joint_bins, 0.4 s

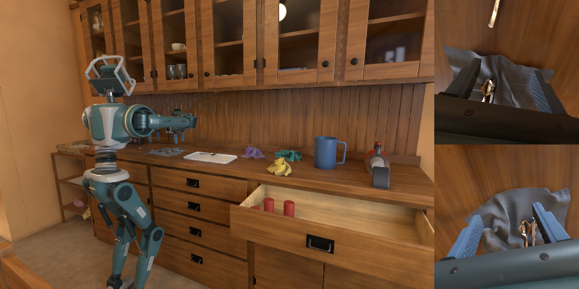R joints 83 18 -79 82 -99 97 147, 512 -53 283, 3 0 -100, -99 -10 -3, 70. L joints 105 41 -111 95 100 -79 -39, 491 205 274, -1 1 -100, 100 1 -1, 70. Torso joints 433. Base. Camera -770 -1289 599, 80 56 -20, 57 -82 -3

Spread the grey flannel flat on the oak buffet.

129 118 129 117 131 130 128 162 128 128 128 128 128 128 128 162 128 128 128 128
